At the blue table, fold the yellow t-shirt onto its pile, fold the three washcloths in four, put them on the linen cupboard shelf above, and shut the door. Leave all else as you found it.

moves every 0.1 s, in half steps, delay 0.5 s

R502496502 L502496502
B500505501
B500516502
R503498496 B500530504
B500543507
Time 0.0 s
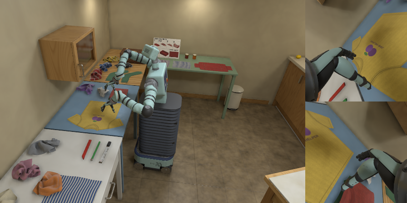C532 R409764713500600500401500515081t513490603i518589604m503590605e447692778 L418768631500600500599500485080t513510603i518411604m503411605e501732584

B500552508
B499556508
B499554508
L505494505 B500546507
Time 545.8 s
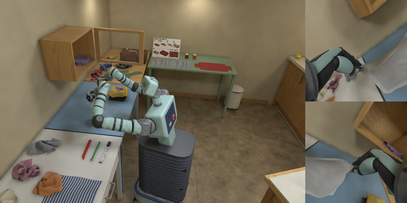C532 R395730665476597489410482540000t512534605i519541605m505542606e471741693 L389730611481597517598520496000t513468605i518457606m507457606e423721534

R537502495500494498500 L537510495499504496500
R539506495499498496500 L539510495499500494500
R541510495499500494500 L541510495499500494500
R541514495499500492500 L541512495499500494500
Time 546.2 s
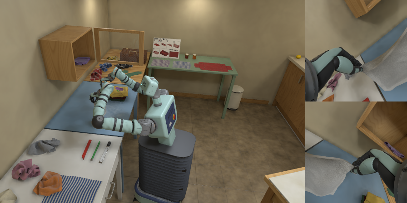C532 R402731665478597489408482534000t512534605i519541605m505542606e474743697 L397733610483597516598519492000t513468605i518457606m507457606e424719531

R535516497497500494500 L535514497499500494500
R524516499497500494500 L525516497499500494500
R510520499499498494500 L510520499499500494500
R498524500499498494500e495526491 L498524500499500494500
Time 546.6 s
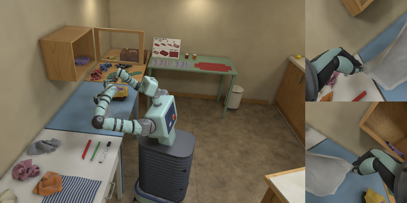C532 R410732663480597489406484531000t512534605i519541605m505542606e477743702 L405736609486598516598516490000t513468605i518457606m507457606e424719529

R488528500499500496500 L488526500
R480528501499500496500 L480528501501500496500
R478528501 L478528501501500496500e490544503
R480526501500500498500 L478526501500500498500
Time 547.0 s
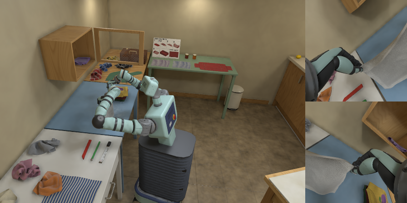C532 R417737663484598487406489532000t512534605i519541605m505542606e481743707 L411740609490598515599511490000t513468605i518457606m507457606e425717528

R480524501 L477524503500500498500
R478520501500500498500 L477520503
R476520501 L478520501
R475520503 L476520501498500498500
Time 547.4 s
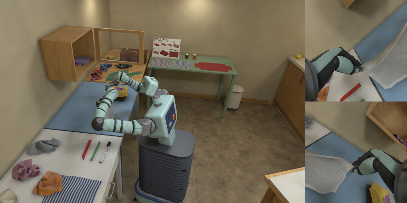C532 R413743663488598486405493531000t512534605i519541605m505542606e481748705 L407746609494599515599507490000t513468605i518457606m507457606e424721528

R473518503498500500500 L473520503
R473518503 L473520505
R473518503500500500500 L473520503
R473518503500500498500 L473518503500500498500
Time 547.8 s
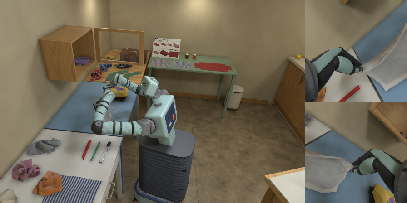C532 R408749664490598486405495531000t512534605i519541605m505542606e479753702 L402752610496599515599506490000t513468605i518457606m507457606e422728528

R473518503 L473518503
R475520503 L473518503
R475520503 L473520503
R475518503 L474518501
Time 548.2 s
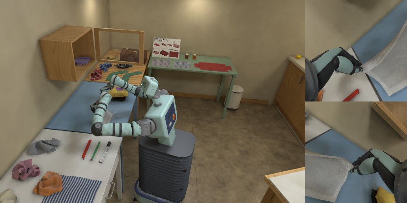C532 R401754665490598485405496532000t512534605i519541605m505542606e477756699 L396757610497599514599504490000t513468605i518457606m507457606e422734529

R475518503 L476518501
R475518503 L475518503
R475518503 L475520503
R475518503 L475520503
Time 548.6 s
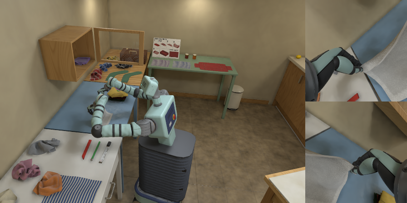C532 R395759665492599485405497532000t512534605i519541605m505542606e475758695 L389762611498599514599503490000t513468605i518457606m507457606e421738530

R475518503 L475516503
R478516501 L477514503
R482514502 L480514501
R484510502 L484512502
